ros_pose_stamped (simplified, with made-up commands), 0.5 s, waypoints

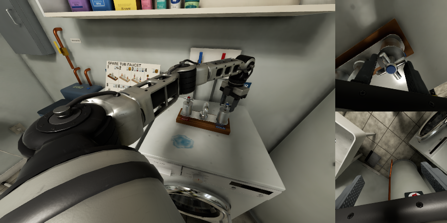R 358 -310 420, 0 0 -100, 0 100 0, 110. L 615 280 142, 0 -1 -100, -19 -98 1, 52. Base. Head 55 38. Camera 90 70 475, 46 64 -61, 82 -58 0
right_pose: {position: {x: 0.3584, y: -0.3098, z: 0.4199}, orientation: {x: 0.000, y: 1.000, z: 0.000, w: 0.000}}
right_gripper: {position: 0.1100}
left_pose: {position: {x: 0.6147, y: 0.2795, z: 0.1420}, orientation: {x: 0.995, y: -0.095, z: 0.001, w: 0.003}}
left_gripper: {position: 0.0516}
base: {forward: 0.0000, left: 0.0000, turn_left: 0.000}
head: {pan: 0.953, tilt: 0.659}

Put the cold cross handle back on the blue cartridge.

left_pose: {position: {x: 0.6020, y: 0.2744, z: 0.1770}, orientation: {x: 0.995, y: -0.095, z: -0.002, w: 0.001}}
